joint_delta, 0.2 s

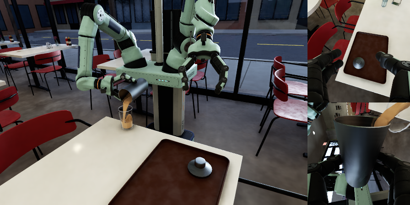R joints -23 64 -31 110 40 112 -20, 429 78 931, -37 92 -15, -5 -18 -98, 72, tips 0 -48 176, 15 48 178, -15 47 178. L joints -40 13 -71 124 -62 -6 142, 587 494 1069, 68 21 -71, 29 -96 0, 85, tips 0 55 177, 15 -52 178, -15 -53 178. Torso joints 519. Camera 1180 653 1299, -77 -46 -44, -50 87 -4

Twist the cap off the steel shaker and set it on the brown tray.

R504503503489487520529485t500525495i500479497m500480497 L499500499500500500500501t500500500i500500500m500500500
